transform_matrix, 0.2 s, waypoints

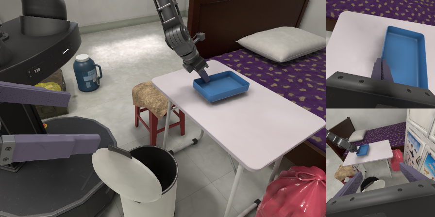R 470 -328 866, 56 67 -50, 77 -64 0, 110. L 636 315 592, 45 38 -81, 65 -76 0, 2. Camera 656 -536 1082, -18 76 -62, 97 24 1
right matrix: 0.318 0.768 0.556 0.470 0.381 -0.641 0.667 -0.328 0.868 0.000 -0.496 0.866; gripper: 0.110
left matrix: 0.616 0.649 0.446 0.636 0.523 -0.760 0.385 0.315 0.589 -0.004 -0.808 0.592; gripper: 0.002

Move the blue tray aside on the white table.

right matrix: 0.317 0.768 0.556 0.470 0.380 -0.640 0.668 -0.328 0.869 0.000 -0.495 0.866
left matrix: 0.617 0.648 0.447 0.668 0.523 -0.762 0.383 0.259 0.588 -0.002 -0.809 0.632; gripper: 0.000
